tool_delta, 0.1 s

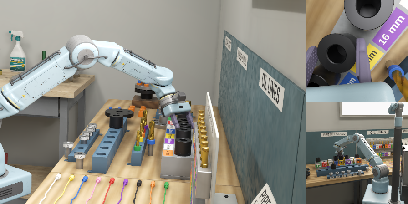R 119 449 1781, 38 82 -43, -76 0 -65, 63. Base. Camera 563, 1 20 98, 100 -6 0

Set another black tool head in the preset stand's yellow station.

R501501498500500500506 B500500500
